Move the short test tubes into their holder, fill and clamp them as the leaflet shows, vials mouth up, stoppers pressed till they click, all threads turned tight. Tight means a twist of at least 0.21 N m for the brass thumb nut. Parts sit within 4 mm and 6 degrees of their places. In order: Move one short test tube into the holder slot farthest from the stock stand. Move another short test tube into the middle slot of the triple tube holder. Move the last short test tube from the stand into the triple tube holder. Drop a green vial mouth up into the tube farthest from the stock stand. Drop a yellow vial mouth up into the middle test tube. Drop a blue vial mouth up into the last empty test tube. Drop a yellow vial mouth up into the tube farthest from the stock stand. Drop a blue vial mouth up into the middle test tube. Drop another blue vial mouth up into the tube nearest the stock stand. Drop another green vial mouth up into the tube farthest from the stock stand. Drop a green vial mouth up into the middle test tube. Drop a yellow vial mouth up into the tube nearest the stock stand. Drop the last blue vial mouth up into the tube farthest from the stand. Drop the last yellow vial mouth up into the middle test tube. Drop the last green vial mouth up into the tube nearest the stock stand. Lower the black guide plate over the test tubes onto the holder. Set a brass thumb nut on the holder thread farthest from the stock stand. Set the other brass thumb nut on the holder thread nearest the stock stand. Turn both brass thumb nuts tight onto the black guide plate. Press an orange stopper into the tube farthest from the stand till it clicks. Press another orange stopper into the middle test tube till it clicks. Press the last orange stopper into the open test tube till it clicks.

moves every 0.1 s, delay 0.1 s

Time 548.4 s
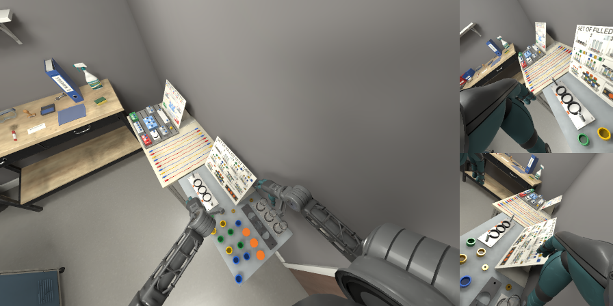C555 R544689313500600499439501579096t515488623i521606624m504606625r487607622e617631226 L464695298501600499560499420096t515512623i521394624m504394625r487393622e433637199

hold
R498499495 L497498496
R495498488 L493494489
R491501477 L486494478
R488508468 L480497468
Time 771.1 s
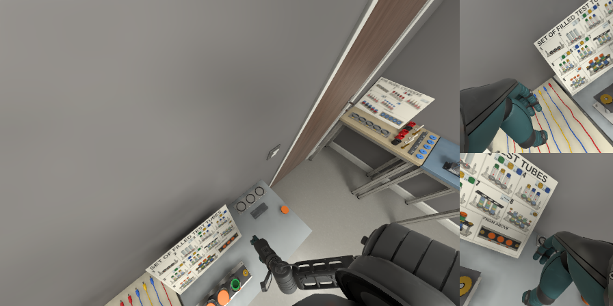C556 R536728258499600498459502591060t515509624i524584625m506584625r490540566e622630246 L437704163500600500561500421035t515478624i524428625m506428625r490460566e404582122

R537515538500507500500e511488516
R537514538500507500500e510488515
R537514538501507499500e508489515
R536514538501507499500
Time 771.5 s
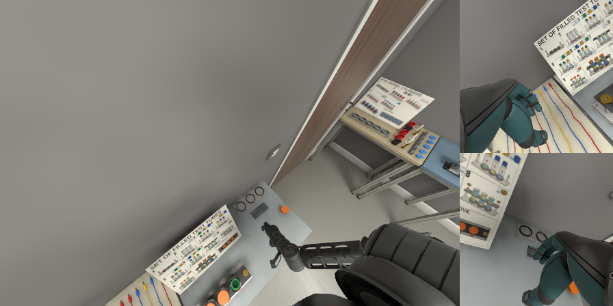C556 R553734274500600498469502595060t515509624i524584625m506584625r490540566e627625253 L437704163500600500561500421035t515478624i524428625m506428625r490460566e404582122

R536514539501507500500
R537515538500506500500
R537515538500506500500
R537514539501506500500e501496513
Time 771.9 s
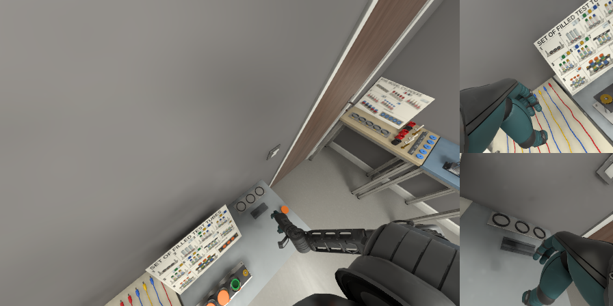C556 R568741290500600498478502597060t515509624i524584625m506584625r490540566e629621258 L437704163500600500561500421035t515478624i524428625m506428625r490460566e404582122

R537514538501505499500
R536514537500504499500
R532515533500504500500
R527516528500503500500
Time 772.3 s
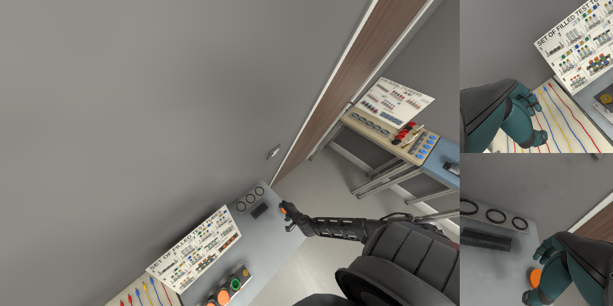C556 R584747307501600499485501599060t515509624i524584625m506584625r490540566e629620263 L437704163500600500561500421035t515478624i524428625m506428625r490460566e404582122

R517517517
R507516508
R501510501
R500503500
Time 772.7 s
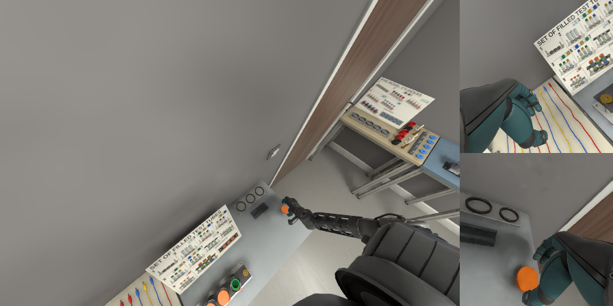C556 R590754313500600499487501599060t515509624i524584625m506584625r490540566e625625263 L437704163500600500561500421035t515478624i524428625m506428625r490460566e404582122

hold
hold
R500505500
R500510501
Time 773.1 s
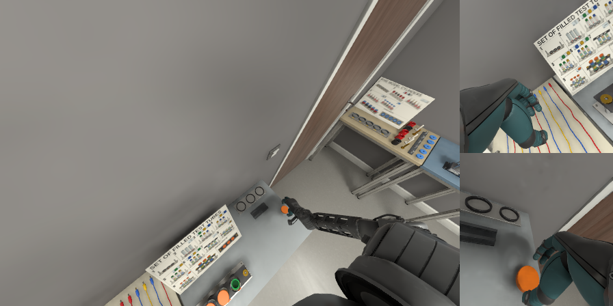C556 R590754313501600499487501599060t515509624i524584625m506584625r490540566e625625262 L437704163500600500561500421035t515478624i524428625m506428625r490460566e404582122

R500513501e490510499
R500512500t500505500i500495500m501495500e490509499
R500509500
R499506499t500505500i500495500
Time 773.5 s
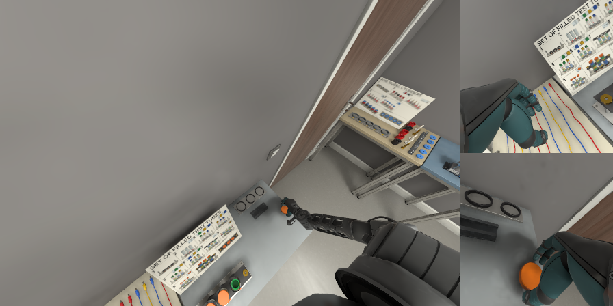C556 R590759314500600499487501599055t515512624i524582625m506582625r490540566e621629261 L437704163500600500561500421035t515478624i524428625m506428625r490460566e404582122

Rt500504500i500495500m500496500
Rt500504500i500495500m500496500
Rt500504500i500495500m500496500
Rt500499500i500501500m500496500
Rt500503500i500499500m500499500
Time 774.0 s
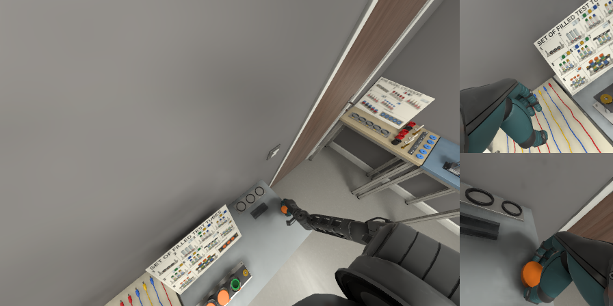C556 R590760314501600499487501599046t515515625i524576625m507577625r490540566e619631261 L437704163500600500561500421035t515478624i524428625m506428625r490460566e404582122

R500499500t501509499i500496500m500498500r500501498
R499491498t501516498i499493499m499496499r500500497
R495483494m499494499
R486480484500499500500t501515497i499491498m500492498r500500497
R476481474500497500500r500500497
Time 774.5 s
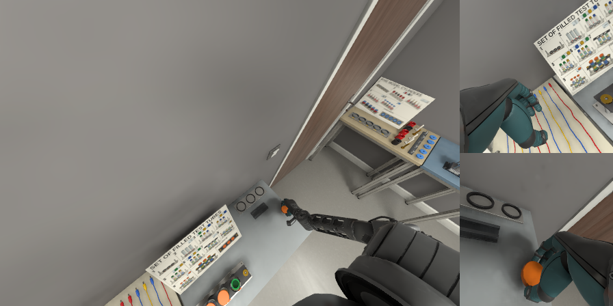C556 R589756312501600499487501599044t515518624i524576625m506576625r490540563e623628261 L437704163500600500561500421035t515478624i524428625m506428625r490460566e404582122

R469483466500496500500e509492495
R466484463500495500500i499492499r500501497e506495494
R464484462500494500500e504498492
R464484462500493500500e502500491
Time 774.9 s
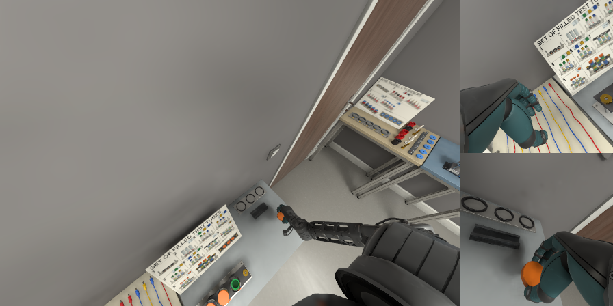C556 R577749299501600499481501598043t515517624i524575625m507576625r490540560e627624259 L437704163500600500561500421035t515478624i524428625m506428625r490460566e404582122

R464485462500493500500t501515498r500501497e500502490
R464485463500493501500e499503489
R464485462500493501500e497504488
R465484462500492500500e496505488
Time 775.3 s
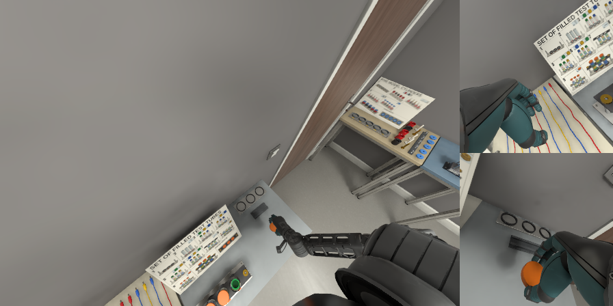C556 R562742283501600499472501596043t515517624i524575625m507576625r490542557e627624255 L437704163500600500561500421035t515478624i524428625m506428625r490460566e404582122

R465484462500492500500e495507487
R465485462500492500500e494509487
R465485462500492500500e492509486
R464484462500492500500e490510485
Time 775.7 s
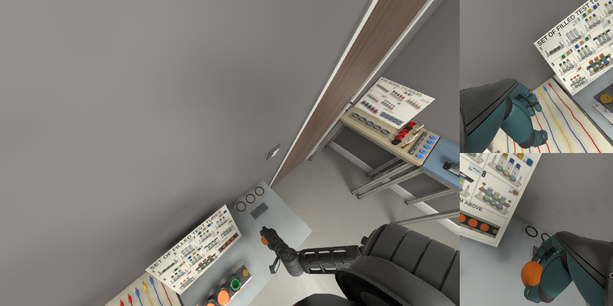C556 R547735266501600500461501592043t515517624i524575625m507576625r490542556e625627249 L437704163500600500561500421035t515478624i524428625m506428625r490460566e404582122

R464484462499493500500e488510484
R465485462499493501500e487511483
R465485462500493501500e485511481
R465485462500493500500e483512480
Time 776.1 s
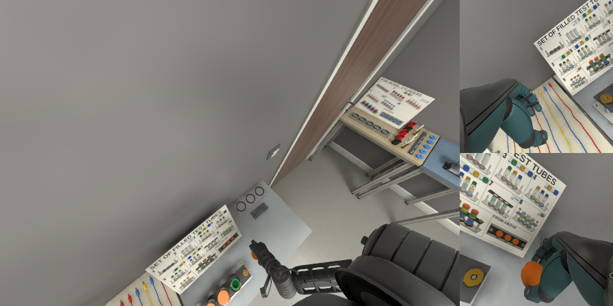C556 R531728250501600499451501587043t515517624i524575625m507576625r490542556e620632242 L437704163500600500561500421035t515478624i524428625m506428625r490460566e404582122

R463487462500494500500e479513479
R464490462500494500500e477513479
R467495464500495500500e476512480
R472500469500496500500
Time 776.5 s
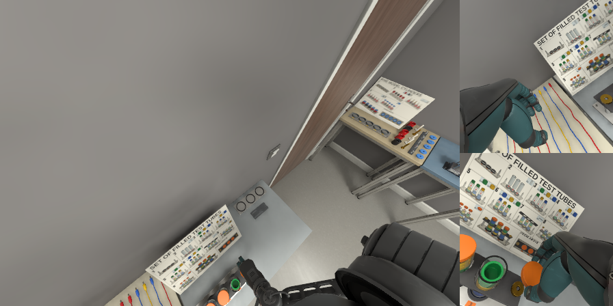C556 R516722234501600500443500582043t515517624i524575625m507576625r490542556e611637233 L437704163500600500561500421035t515478624i524428625m506428625r490460566e404582122

R479503477
R486503485499499501500
R494501493
R499500498500499500500
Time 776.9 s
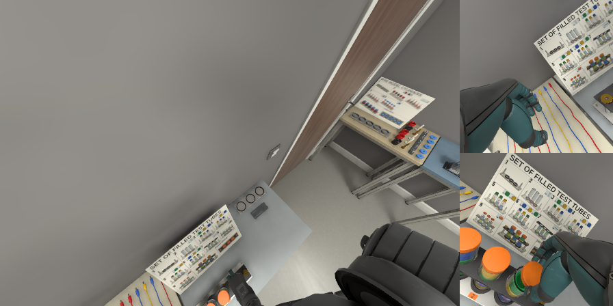C556 R506723223500600500439500580043t515517624i524575625m507576625r490542556e603640227 L437704163500600500561500421035t515478624i524428625m506428625r490460566e404582122

R500500500
hold
Rt501519496i499490498m500491497r500501500
R501503500499500500500t503532491i498483496m499484495r500501501
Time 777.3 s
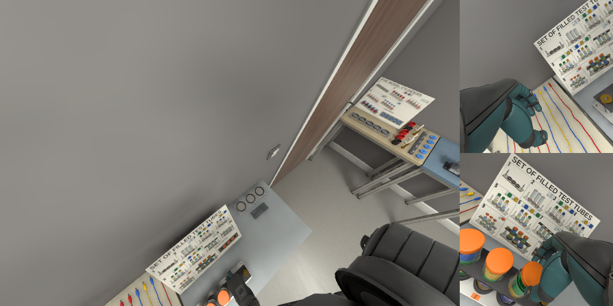C556 R506723223500600500439500579043t515517624i524575625m507576625r490542556e603640227 L437704163500600500561500421035t515478624i524428625m506428625r490460566e404582122

R501507500t504542485i498478494m499480493
R500507501m499480493
R500505500t504542485i497477494m500479493r500500499
R500504500
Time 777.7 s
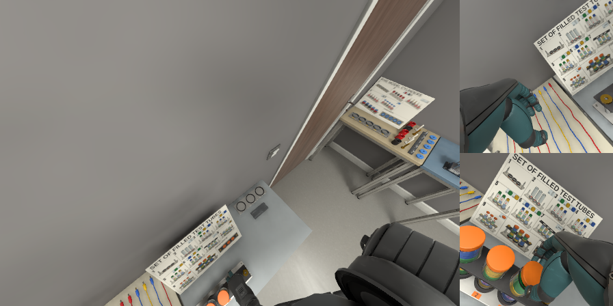C556 R506725223500600499439501579041t515519624i525574625m506575625r490543557e602641227 L437704163500600500561500421035t515478624i524428625m506428625r490460566e404582122

R500505500
R499506500
R500506500
R500507500
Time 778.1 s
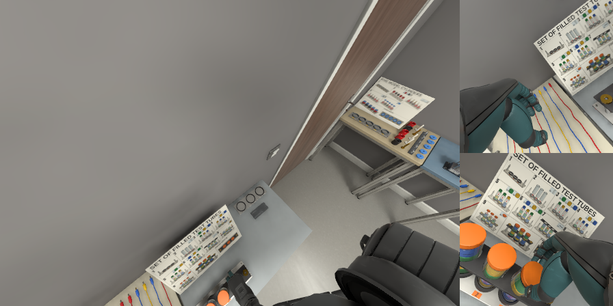C556 R506727223500600499439501579041t514518624i524574625m507575625r490543556e601641227 L437704163500600500561500421035t515478624i524428625m506428625r490460566e404582122

R501510500t506543484i497478494
R501513500
R502515500
R502514501
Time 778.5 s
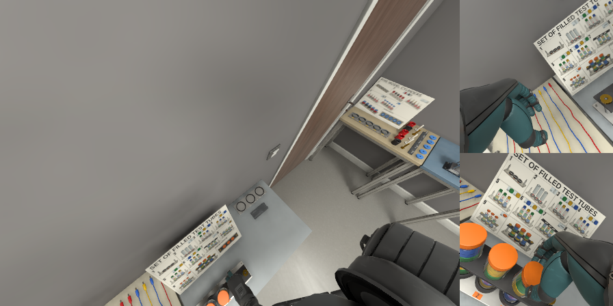C556 R506728222500600499439500579041t513518624i524573625m506574624r490543556e601642227 L437704163500600500561500421035t515478624i524428625m506428625r490460566e404582122

hold
R503513500
hold
R503512500
R503508500
R503504500t504534491i499485497m499486497
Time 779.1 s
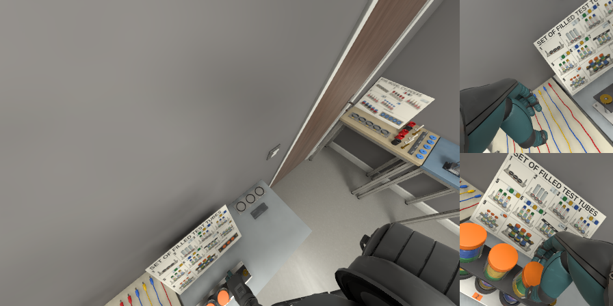C556 R505728223499600499439500579041t513517624i524572624m506573624r490543556e600642227 L437704163500600500561500421035t515478624i524428625m506428625r490460566e404582122

R503503500t501512498i499495499m500495499
Rt500499500i500501500m500501500
Rt500497500i499503500m500503500
Rt500495500i500504500m500504500
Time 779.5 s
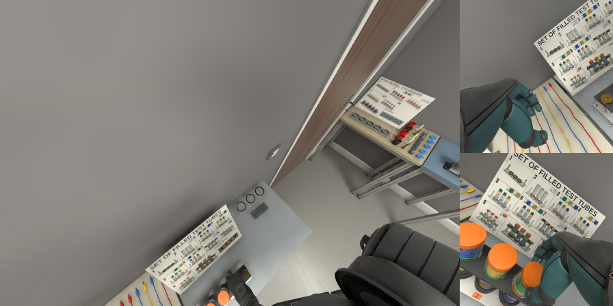C556 R506728223500600499439501579045t513515624i524574625m506575624r490543556e601641227 L437704163500600500561500421035t515478624i524428625m506428625r490460566e404582122

Rt501491499i500511500m500511500r500498504
Rt502494500i500511500m500509501r500499505
Rt502498500i500506500m500504501r500500506
R500499500i500500501r500499506
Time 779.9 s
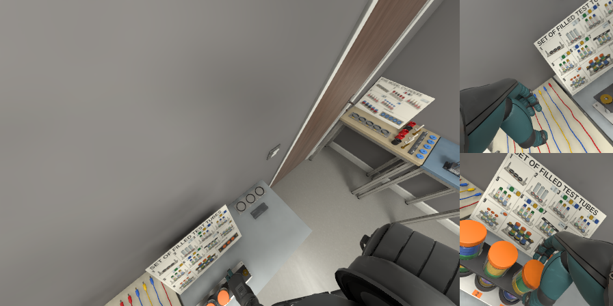C556 R506729223500600499439501579063t514507624i524585625m506585625r490542560e601641227 L437704163500600500561500421035t515478624i524428625m506428625r490460566e404581122

R500492500t500502500
R501483500r500499503
R505474503i500499500
R511470507e519491507
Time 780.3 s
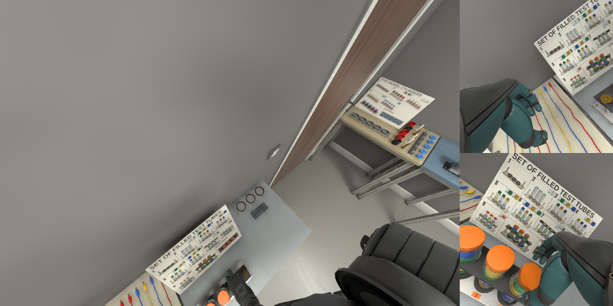C556 R506724223500600499439501579060t515509624i524584626m506584625r490541565e602641227 L437704163500600500561500421035t515478624i524428625m506428625r490460566e404582122

R524474515e528487515
R534480521t500494500i500506499m500506500e534482520
R540484524i500507499m500507500e536478523
R540485524i500506500e535475526
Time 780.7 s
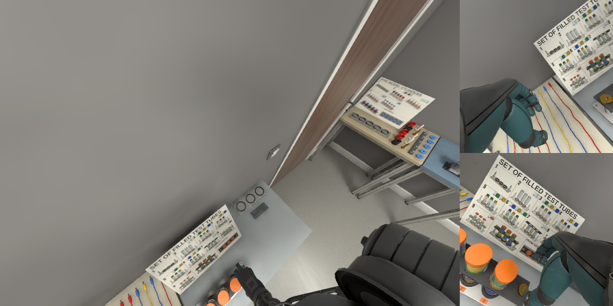C556 R518713230500600499439501579066t515506624i524587625m506587625r490541566e614635232 L437704163500600500561500421035t515478624i524428625m506428625r490460566e404582122

R541486525e533473528
R540486525e530471529
R535487521e525472527
R529489518501501500500e519475524
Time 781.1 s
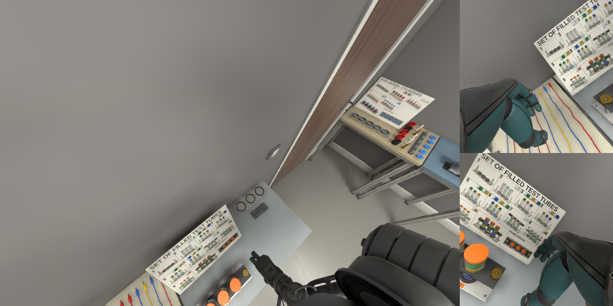C556 R535707240500600499439501579072t515503624i524591625m506591625r490541566e629623244 L437704163500600500561500421035t515478624i524428625m506428625r490460566e404582122

R521493513
R514496509
R507498504
hold
